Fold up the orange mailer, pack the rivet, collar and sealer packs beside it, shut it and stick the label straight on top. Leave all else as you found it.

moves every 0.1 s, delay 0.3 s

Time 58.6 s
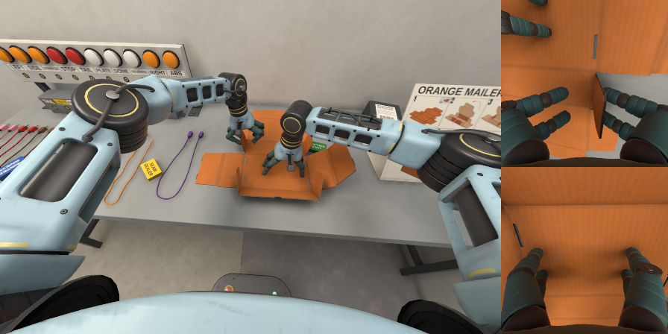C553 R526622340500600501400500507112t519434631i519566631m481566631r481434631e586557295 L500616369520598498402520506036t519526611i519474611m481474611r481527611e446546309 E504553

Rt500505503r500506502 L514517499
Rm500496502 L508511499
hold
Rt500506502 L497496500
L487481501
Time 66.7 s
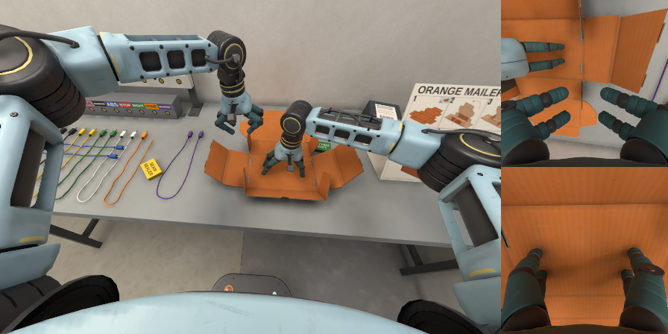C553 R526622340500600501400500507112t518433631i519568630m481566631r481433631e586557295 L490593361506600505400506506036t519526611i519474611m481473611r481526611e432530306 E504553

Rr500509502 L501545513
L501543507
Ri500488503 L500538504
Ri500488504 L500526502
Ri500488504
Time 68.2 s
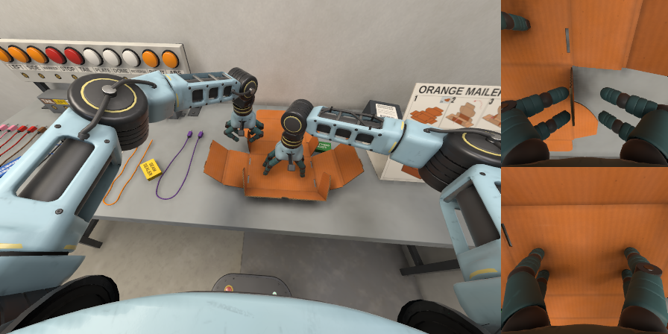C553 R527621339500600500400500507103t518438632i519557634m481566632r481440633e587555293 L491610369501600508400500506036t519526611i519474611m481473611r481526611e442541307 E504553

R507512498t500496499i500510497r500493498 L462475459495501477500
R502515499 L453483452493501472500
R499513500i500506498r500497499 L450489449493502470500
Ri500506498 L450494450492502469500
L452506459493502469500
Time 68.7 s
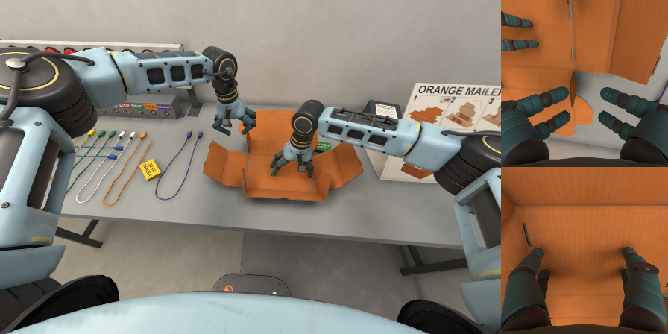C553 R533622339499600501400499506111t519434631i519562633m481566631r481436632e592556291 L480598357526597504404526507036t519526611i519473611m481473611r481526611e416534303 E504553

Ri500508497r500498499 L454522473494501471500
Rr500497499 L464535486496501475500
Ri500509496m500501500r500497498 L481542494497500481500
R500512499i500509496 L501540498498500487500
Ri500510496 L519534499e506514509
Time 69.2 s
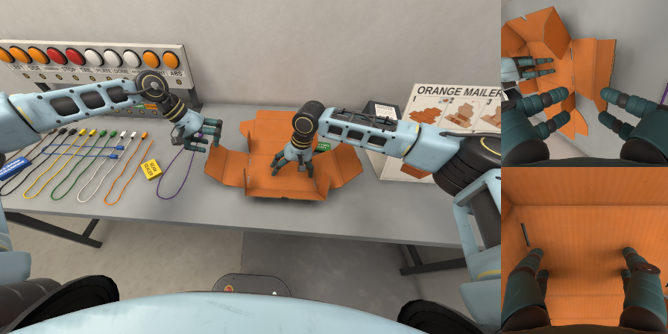C553 R533622340499600500400499506112t519434631i519562632m481565631r481435631e592556292 L465601345559581497420559506036t519526611i519473611m481473611r481526611e387546286 E504553

L528528498e512507514
Ri500508497 L531522498
L526514498
Rr500498500 L519505499
Rt500502501 L514495499500500503500
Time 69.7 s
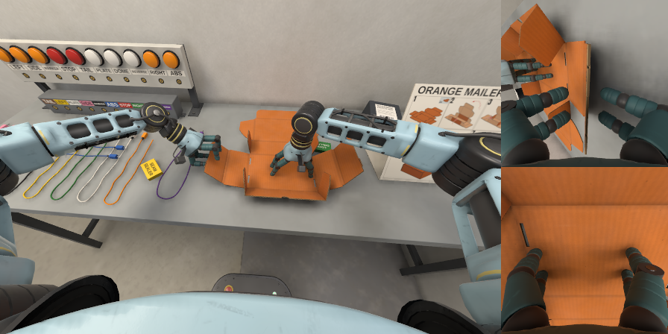C553 R533623340500600501400500506112t519433631i519567631m481566631r481434630e592556292 L471615344568573495427568505036t519526611i519473611m481473611r481526611e388552288 E504553

L514486499501500509500
Ri500504499r500498500 L516480499501500514500
Ri500501500 L520478500501500517500
Rt500503501i500499501 L522479500501500519500
Ri500497501 L523480499501500519500
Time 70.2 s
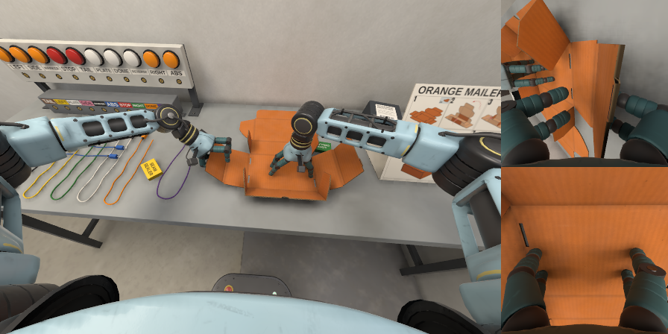C553 R533623340500600501400500506112t519433631i519572629m481566631r481434631e592556292 L477613343562578496422562505036t519526611i519473611m481473611r481526611e393548292 E504553

Ri500496501m500501500 L525482499502499520500
Rt500504502i500496502 L526484499502499519500
Ri500495502 L528487499502500519500
Ri500494502 L530490499501500519500
Ri500493503 L531491499501500516500
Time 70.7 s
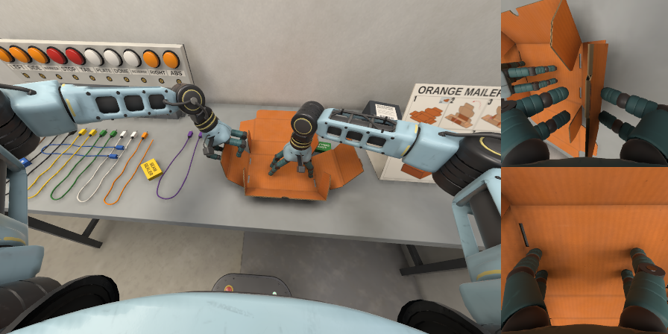C553 R533622340500600501400500506112t519433630i519571629m481566631r481434631e592556292 L486605343539592498408540506036t519526611i519473611m481473611r481527611e405536299 E504553

Rt500505502i500493503 L532493499
Ri500493503m500502500 L532495498t500500501
Rr500499499 L533498498500500502500
Ri500492503 L529500498
Rt500505502i500491503 L522501499t500500499
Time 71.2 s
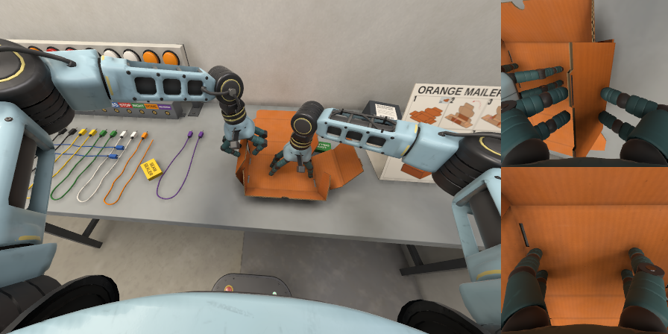C553 R533622340500600501400500506112t519433631i519569630m481566631r481434631e592556292 L497601342521598499402521506037t519527611i519473611m481473611r481527611e422530304 E504553

L506497500
Rt500505502i500491503m500501499 L485487502
L472474504
Rt500506502i500491503 L468460507501500501500
L476463519502500504500
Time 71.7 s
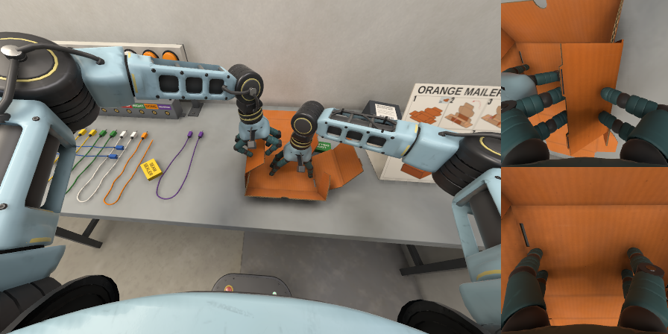C553 R532622340500600501400500506112t519433631i519567630m481566631r481434631e591556292 L501599342520598499402520506036t519526611i519473611m481473611r481527611e427529305 E504553

Rr500499500 L489481537504500509500
L500502552506499513500
Ri500491503 L506517559507499515500
Ri500490504 L507527555507499513500
Rr500499500 L505537543505500509500
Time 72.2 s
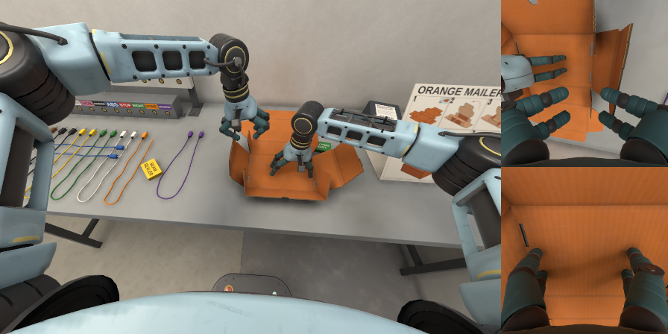C553 R533622340500600501400500506112t518433631i519567630m481566631r481434631e592556292 L495591354511599503401511506036t519526610i519473611m481473611r481527611e428526304 E504553

Rt500507502 L503544531504500506500
L502547520
Ri500489504 L501546512
L501543506
L500534503
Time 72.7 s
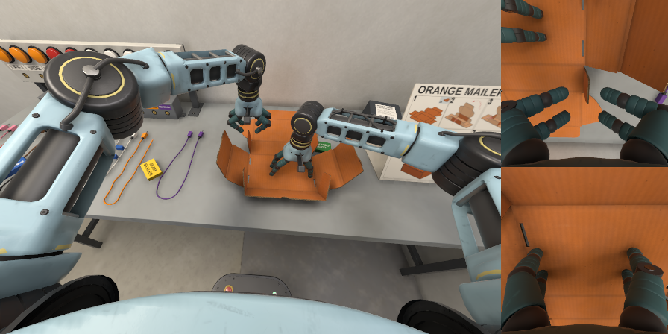C553 R533622340500600501400500506112t519434631i519567631m481566631r481434631e591556292 L496604368501600508400500506036t519526610i519473611m481473611r481527611e445538308 E504553

Ri500488504 L500521501
hold
hold
hold
Ri500487504
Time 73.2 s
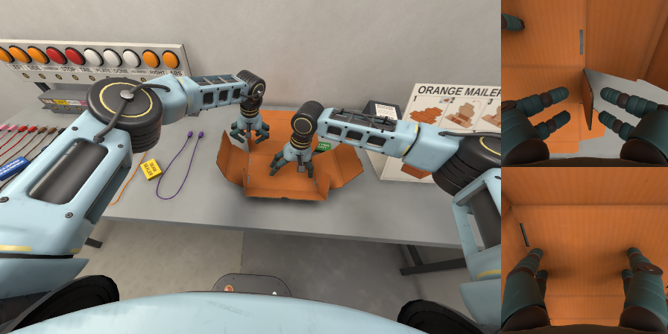C553 R533622340500600501400500506112t519434631i519567631m481566631r481434631e592556292 L496616370500600509400500506036t519526610i519473611m481473611r481527611e447544308 E504553

Rt500506503 Lm500504503r500496503
hold
Ri500487504 Lm500505503r500495503
Rt500507503 Lm500511495r500489495
Ri500487504 Lm500511495r500489495
Lm500511494r500489494
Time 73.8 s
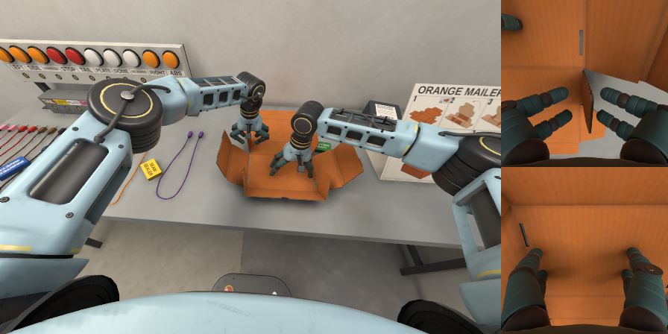C553 R533622340500600501400500506112t519433631i519567631m481566631r481433631e592556292 L496616370500600509400500506036t519526610i519473611m481478614r481522614e447544308 E504553

Rt500508502 Lm500510494r500490494
Rr500501500 Lm500509494r500491494
Rr500501500 Lm500508495r500492495
Lm500508495r500492495
Ri500486504 Lm500508494r500492494
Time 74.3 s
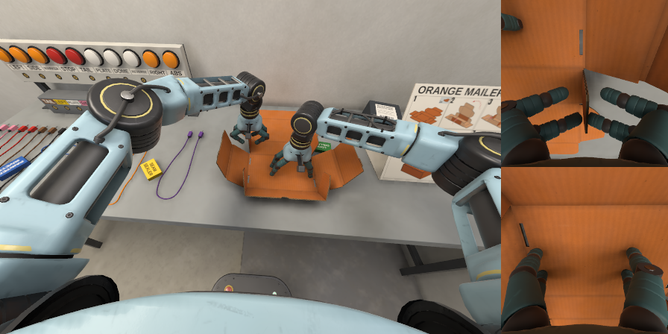C553 R533622340500600501400500506112t519434631i519567631m481566631r481434631e591556292 L496616370500600509400500506036t519526610i519473611m481492606r481508606e447544308 E504553

hold
Lr500492493
Ri500486505r500500501
Rt501508503
Ri500485505
L500498499
Rt500508503 L500496496
R501511499 L500494492
L499492487
L499490482
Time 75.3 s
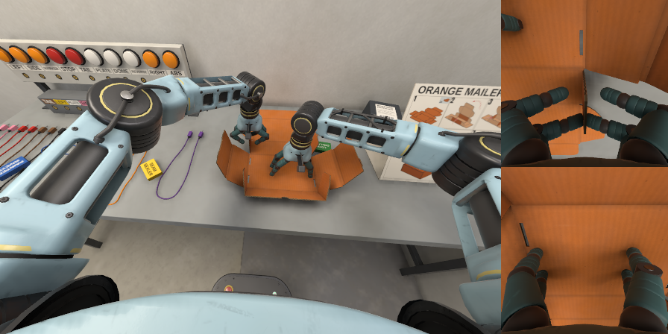C553 R533622340500600501400500506112t519434631i519567631m481566631r481434631e591556292 L496616369500600509400500506036t519526610i519473611m481493606r481507606e447544308 E504553

Ri500484504 L498490477e483480498
Rm500501500r500501499 L499492473e483480497
L499495469e482481496
Ri500484505 L498498467e483483496
L498502466e483485495
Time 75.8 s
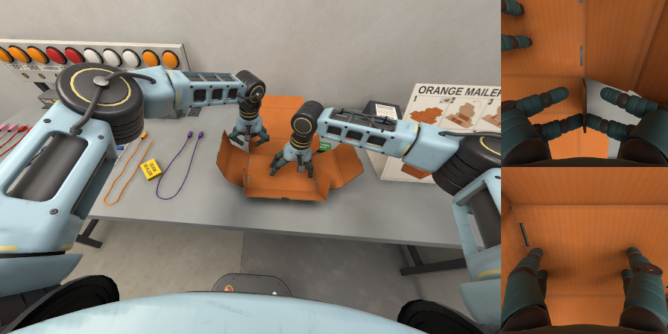C553 R533623339500600501400500506112t519434631i519566631m481566631r481434631e592556292 L496612361500600509400500506036t519526610i519473611m481493606r481507606e441537308 E504553

Rm500501500 L498507467e486489496
Rr500501501 L498510469e489492497
Rt499508503 L499513473
L499514477
L499514482
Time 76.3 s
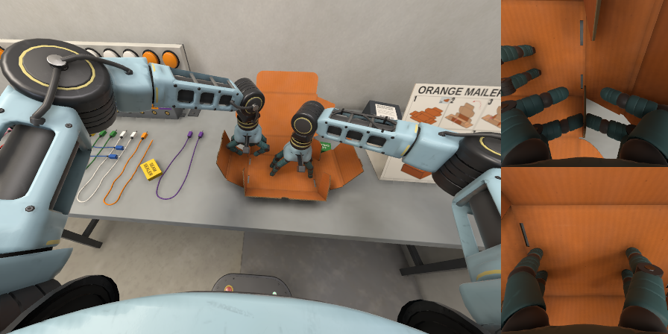C553 R533623339500600500400500506112t519434631i519566631m481566631r481434630e592556292 L495614349500600510400500506036t519526610i519473611m481493605r481507605e434531306 E504553

L499513488
Rt500508503r500501501 L500510493
L500508496
hold
hold
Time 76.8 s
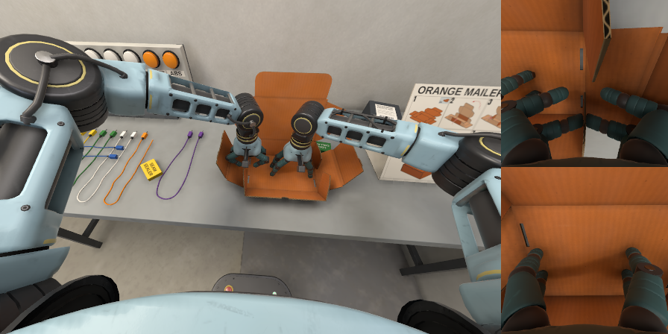C553 R533623340500600501400500506112t518434631i519566631m481566631r481434631e592556292 L494618343500600509400500506036t519526610i519473611m481493605r481507605e433531306 E504553

Ri500485505
hold
hold
R493511499 L493502500
R484511499 L485502500
R473511498m500501499 L476502500
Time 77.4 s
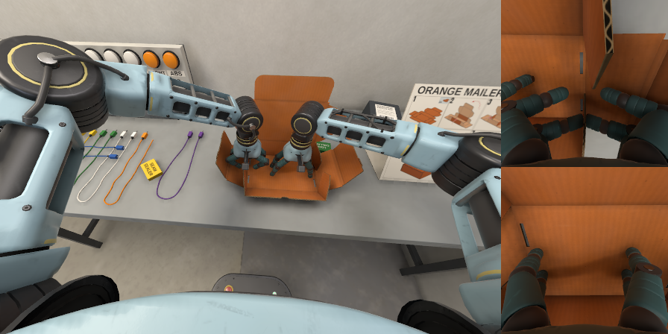C553 R533623340500600501400500506112t518434631i519566631m481566631r481434631e591556292 L494619343500600509400500506036t519526610i519473611m481493605r481507605e433531306 E504553

R464512498 L469502499
R458512497t501510503i500489502m500505497r500504502 L463502499
R456512497i500492502m500504498r500505502 L461503499
R457513497i500496501m500501500e465503514 L461503499
R457513498i500499501m500499501r500506503 L462503499499500500500
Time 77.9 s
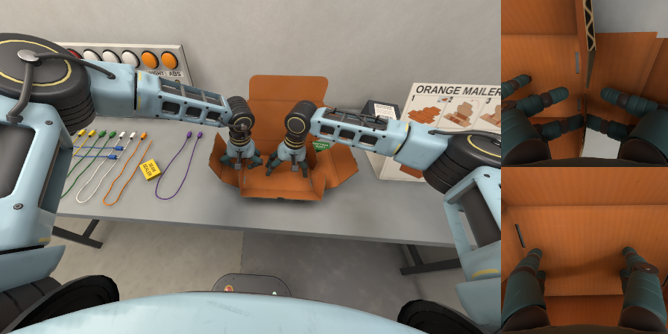C553 R524622340498600500400498506110t518433631i519559634m481565631r481431630e584557295 L486618343500600510400500506036t519526610i519473611m481493605r481507605e424530305 E504553

R457513497i500502500r500507503 L462503499
R457513498i500504500 L463503500
R461513497i500506499r500508503 L467503500e473507491
R467513498i500508499 L472503500e477508493
R479513498t500507503i500509498r500508503 L481503500
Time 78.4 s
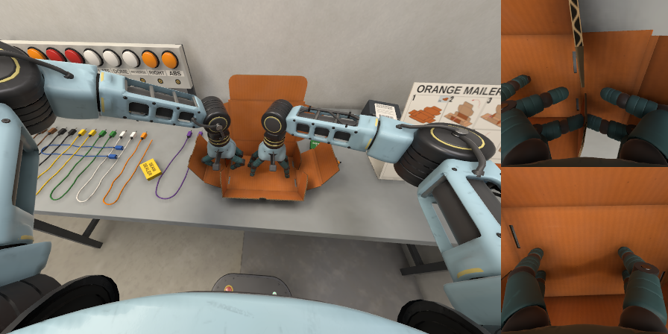C553 R507622339498600500400498506106t519435631i519556634m481566631r481431631e572557300 L471618342501600510400500507036t519526610i519473611m481493605r481507605e412529301 E504553

R490513498i500511497r500508502
Ri500508497r500509503
R499512499i500508497
Rt500506502r500508502
Rt500505501i500507497
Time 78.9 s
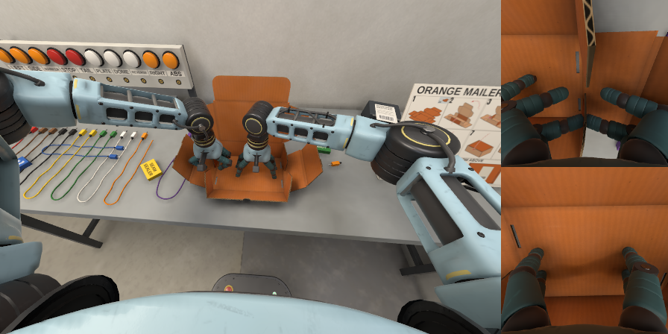C553 R501623339499600500400499506112t519436632i519563632m481567631r481433631e567558301 L464619342501600509400500507036t519526610i519473611m481493604r481507605e407531299 E504553

Rt500504501i500507497m500498501
Rt500503501i500507497m500497501
R499505498t500511499i500491499m500486501r500514500 L501503501
R500492495503500500500i500490499r500513500 L504503500499499500500
R503474491504500500500t500511500i500489500m500486501r500512500 L505502500
R507454488505500500500t500512500i500487500m500487500r500512500 L505502499
